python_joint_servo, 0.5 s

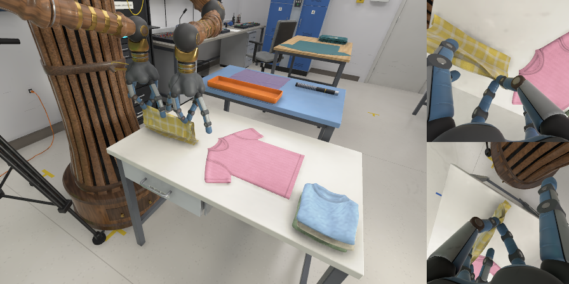R joints 11 63 -118 109 54 -76 10, 373 105 827, 0 0 -100, -16 99 0, 0, tips 0 -9 179, 124 0 174, 0 10 179, -116 0 177. L joints 58 48 -106 105 46 -89 -28, 561 188 827, 0 0 -100, -16 99 0, 0, tips 0 8 179, 116 0 177, 0 -10 181, -116 0 177. Torso joints 478. Base. Camera 1191 -205 1231, -63 53 -57, 61 79 6
right.servo_j([0.195, 1.093, -2.055, 1.905, 0.937, -1.331, 0.176])
right.gripper.move(0.000)
right.move_thumb(0.000, -0.009, 0.179)
right.move_index(0.124, 0.000, 0.174)
right.move_middle(0.000, 0.010, 0.179)
right.move_ring(-0.116, 0.000, 0.177)
left.servo_j([1.019, 0.846, -1.846, 1.832, 0.801, -1.545, -0.480])
left.gripper.move(0.000)
left.move_thumb(0.000, 0.008, 0.179)
left.move_index(0.116, 0.000, 0.177)
left.move_middle(0.000, -0.010, 0.181)
left.move_ring(-0.116, 0.000, 0.177)
torso.move(0.478)
base.move(0.000, 0.000, 0.000)

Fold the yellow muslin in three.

right.servo_j([0.121, 1.111, -1.980, 1.926, 0.984, -1.391, 0.223])
right.move_thumb(0.000, 0.019, 0.159)
right.move_index(0.129, 0.000, 0.171)
right.move_middle(0.000, -0.028, 0.149)
left.servo_j([1.095, 0.890, -1.842, 1.925, 0.844, -1.596, -0.491])
left.move_thumb(0.000, -0.020, 0.160)
left.move_index(0.115, 0.000, 0.177)
left.move_middle(0.000, 0.031, 0.148)
